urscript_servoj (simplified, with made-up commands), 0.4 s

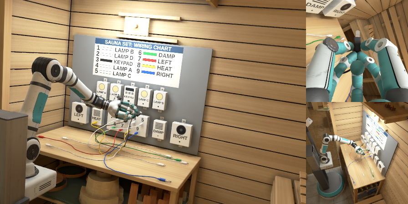R joints 1 14 107 91 -65 23, 633 -240 232, 33 -91 -23, -93 -36 10, 18, tips 0 -24 147, 24 -8 147, 5 3 144, 13 -17 93, -4 -4 144. Torso joints 588. Base. Camera -893 -927 609, 92 35 -17, 37 -92 11
servoj([0.0231, 0.2412, 1.8761, 1.5872, -1.1329, 0.3931])
rq_move(226)
set_thumb([0.000, -0.024, 0.147])
set_index([0.024, -0.008, 0.147])
set_middle([0.005, 0.003, 0.144])
set_ring([0.013, -0.017, 0.093])
set_little([-0.004, -0.004, 0.144])
set_torso([0.588])
set_base([0.000, 0.000, 0.0000])

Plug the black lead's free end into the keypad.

servoj([-0.0458, 0.1694, 1.9768, 1.4508, -1.1174, 0.2540])
rq_move(225)
set_thumb([0.000, -0.025, 0.147])
set_middle([-0.004, -0.005, 0.136])
set_ring([0.013, -0.017, 0.094])
set_little([0.006, 0.002, 0.136])
